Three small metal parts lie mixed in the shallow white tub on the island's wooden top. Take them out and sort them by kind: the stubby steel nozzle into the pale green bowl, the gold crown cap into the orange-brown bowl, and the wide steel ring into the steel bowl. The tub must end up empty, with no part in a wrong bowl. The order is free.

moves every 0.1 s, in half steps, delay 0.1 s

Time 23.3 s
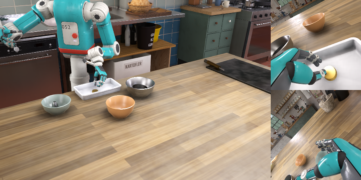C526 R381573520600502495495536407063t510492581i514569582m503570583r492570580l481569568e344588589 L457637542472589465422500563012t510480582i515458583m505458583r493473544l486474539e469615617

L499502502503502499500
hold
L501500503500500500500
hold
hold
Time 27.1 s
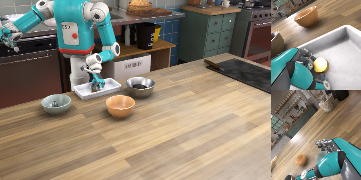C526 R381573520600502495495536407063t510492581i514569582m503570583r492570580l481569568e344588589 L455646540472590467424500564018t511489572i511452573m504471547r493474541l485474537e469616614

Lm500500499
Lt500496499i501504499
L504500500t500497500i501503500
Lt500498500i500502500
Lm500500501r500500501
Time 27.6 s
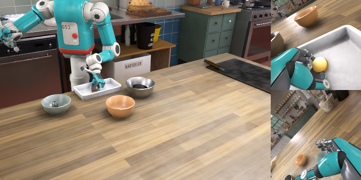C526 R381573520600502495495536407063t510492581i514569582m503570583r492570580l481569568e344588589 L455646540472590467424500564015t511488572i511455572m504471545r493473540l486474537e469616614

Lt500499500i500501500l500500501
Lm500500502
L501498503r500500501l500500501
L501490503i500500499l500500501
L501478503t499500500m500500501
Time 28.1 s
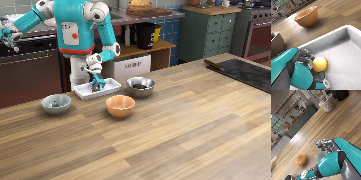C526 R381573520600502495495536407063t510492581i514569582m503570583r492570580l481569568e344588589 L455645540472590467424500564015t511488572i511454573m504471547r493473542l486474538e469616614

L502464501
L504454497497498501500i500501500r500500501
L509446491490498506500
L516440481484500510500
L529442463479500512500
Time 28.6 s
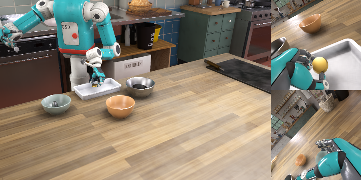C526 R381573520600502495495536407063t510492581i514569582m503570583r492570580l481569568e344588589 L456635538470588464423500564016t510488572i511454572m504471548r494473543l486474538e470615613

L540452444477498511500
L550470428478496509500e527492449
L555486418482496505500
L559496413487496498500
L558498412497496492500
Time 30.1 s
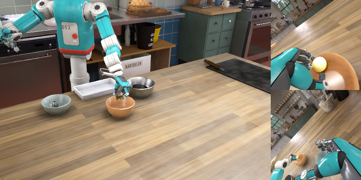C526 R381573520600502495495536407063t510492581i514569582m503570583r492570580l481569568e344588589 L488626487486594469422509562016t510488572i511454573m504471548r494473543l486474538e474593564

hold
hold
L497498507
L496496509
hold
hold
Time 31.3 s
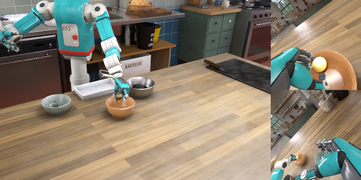C526 R381577520600502495495536407063t510492581i514569582m503570583r492570580l481569568e344590589 L487629488486594469422509562016t510488572i511454573m504471548r494473543l486474538e473597565

R500548504e500542496 L498546504e488542492
R500542504e500540496 L500538504e492542494
R500538504e500538496 L499536506e492542494
R500530504e499536493 L500530504e492542494
R500518504e500526491 L500518504e492534494
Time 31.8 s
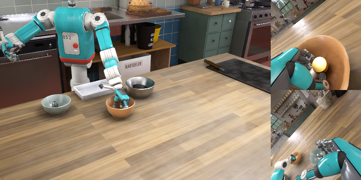C526 R381590520600502495495536407063t510492581i514569582m503570583r492570580l481569568e343602590 L487642488486594469422509562016t510488572i511454573m504471548r494473543l486474538e471610564

Le492514494
hold
hold
hold
hold
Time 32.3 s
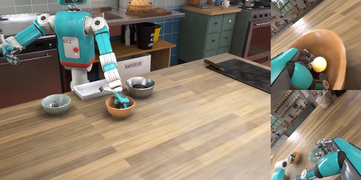C526 R381592520600502495495536407063t510492581i514569582m503570583r492570580l481569568e342605589 L487644488486594469422509562016t510488572i511454573m504471548r494473543l486474538e470615564

Li500499500
Lt500501500i499496501m500500501l500500501
Lt500503500i499493500
Lt500504500i499493500
hold
Li500497500r500501501
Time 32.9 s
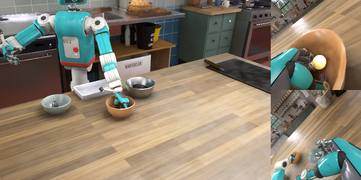C526 R381592520600502495495536407063t510492581i514569582m503570583r492570580l481569568e342605589 L487644488486594469422509562021t510491572i510448573m504471549r494473543l486474539e470615564

hold
hold
hold
hold
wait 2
Li500501499
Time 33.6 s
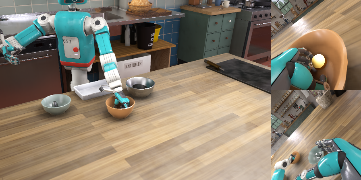C526 R381592520600502495495536407063t510492581i514569582m503570583r492570580l481569568e342605589 L488644488486594469422509562024t510492572i510445573m504471549r494474544l486474539e470615564

hold
hold
Lt500501499
Lt500501500m500501500
Li500500501m500500502
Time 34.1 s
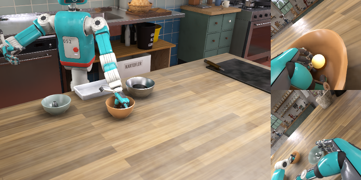C526 R381592520600502495495536407063t510492581i514569582m503570583r492570580l481569568e342605589 L488644488486594469422509562023t510492572i510446572m504471549r494474544l486474539e470615564

hold
hold
Lm500500501
hold
hold
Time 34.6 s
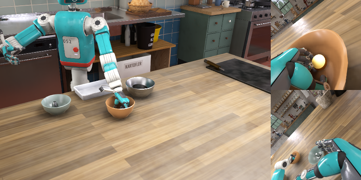C526 R381592520600502495495536407063t510492581i514569582m503570583r492570580l481569568e342605589 L487644488486594469422509562024t510492572i510446573m504471551r494474544l486474539e470615564

Lm500500501
hold
hold
R500496504 L498494504
R500486504e503486495 L498484504m500501501e495484496
R500472504e504472495 L500472504e494470495
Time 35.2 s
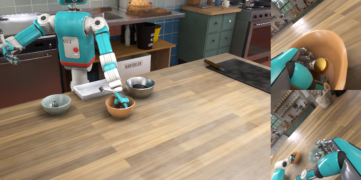C526 R381592520600502495495536407063t510492581i514569582m503570583r492570580l481569568e342605589 L487643488486594469422509562024t510492572i510446573m504471552r494474544l486474539e470615564

R500460504e504460495 L499460506e493458497
R501450503e505452494 L499448506m500500501e494452495
R501448503e505450494 L500446504m500500501e494450495
R500454504e504456495 L498452504e494450495
R500458504e506458496 L498458504e495452496
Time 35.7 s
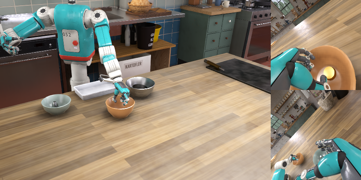C526 R381580520600502495495536407063t510492581i514569582m503570583r492570580l481569568e342595589 L487632488486594469422509562024t510493572i510446573m504472554r494474544l486474539e469605564

R501462503e506460496 L500460504e497452496
R501460503e506458496 L500460504e497452496
R500460504e506458496 L500460504e495452496
R500458504e504458495 L499458506e495452496
R501458503e505458494 L499456506e495452496
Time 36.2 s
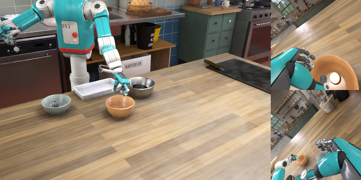C526 R381569520600502495495536407063t510492581i514569582m503570583r492570580l481569568e342584589 L487621488486594469422509562024t510493572i510446573m504472554r494474544l486474539e468594564

R501460503e507458495 L500458504e495450496
R500460504e506458496 L500458504e496450494
R500464504e506460496 L499462506e497450496
R501474503e505464498 L497474505e497452496
R501488503 Le496470494
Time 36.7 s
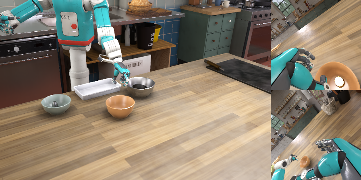C526 R381559520600502495495536407063t510492581i514569582m503570583r492570580l481569568e343573590 L487611488486594469422509562024t510493572i510446573m504472554r494474544l486474539e468582564

L500496504
hold
hold
hold
hold
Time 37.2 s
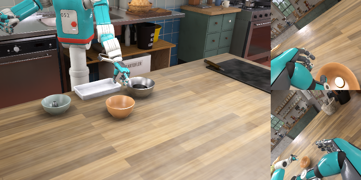C526 R381558520600502495495536407063t510492581i514569582m503570583r492570580l481569568e343570590 L487610487486594469422509562024t510493572i510446573m504472554r494474544l486474539e467579564

hold
hold
R500498504
hold
hold
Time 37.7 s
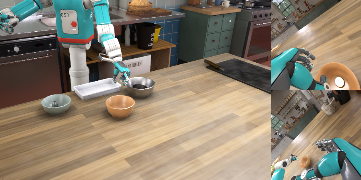C526 R381558520600502495495536407063t510492581i514569582m503570583r492570580l481569568e343570590 L487610488486594469422509562024t510493572i510446573m504472554r494474544l486474539e467579564

done
